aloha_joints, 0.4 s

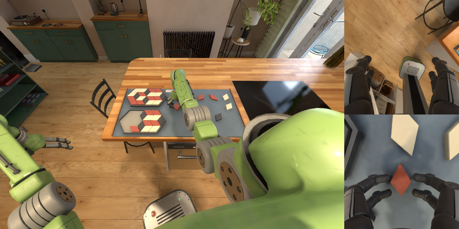R joints 12 33 35 27 142 116 -121, 636 -315 23, 0 1 -100, -34 -94 0, 43, tips 18 -30 131, 18 29 131, -18 30 131, -18 -29 131. L joints 23 0 81 35 68 -157 151, 507 381 153, 0 0 -100, 29 -96 0, 126, tips 18 74 147, 18 -74 147, -18 -74 147, -18 74 147. Torso joints 805. Base. Head -25 53. Camera 102 -31 714, 55 -25 -80, -42 -91 0
[0.408, 0.004, 1.420, 0.604, 1.181, -2.736, 2.641, 1.00, 0.018, 0.074, 0.147, 0.018, -0.074, 0.147, -0.018, -0.074, 0.147, -0.018, 0.074, 0.147, 0.212, 0.572, 0.603, 0.471, 2.471, 2.026, -2.115, 0.34, 0.018, -0.030, 0.131, 0.018, 0.029, 0.131, -0.018, 0.030, 0.131, -0.018, -0.029, 0.131, 0.805, 0.000, 0.000, 0.000, -0.431, 0.918]

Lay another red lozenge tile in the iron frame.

[0.409, 0.002, 1.422, 0.604, 1.182, -2.737, 2.641, 1.00, 0.018, 0.074, 0.147, 0.018, -0.074, 0.147, -0.018, -0.074, 0.147, -0.018, 0.074, 0.147, 0.209, 0.578, 0.578, 0.477, 2.486, 1.994, -2.094, 0.23, 0.018, -0.024, 0.131, 0.018, 0.021, 0.131, -0.018, 0.022, 0.130, -0.018, -0.022, 0.131, 0.805, 0.000, 0.000, 0.000, -0.430, 0.918]
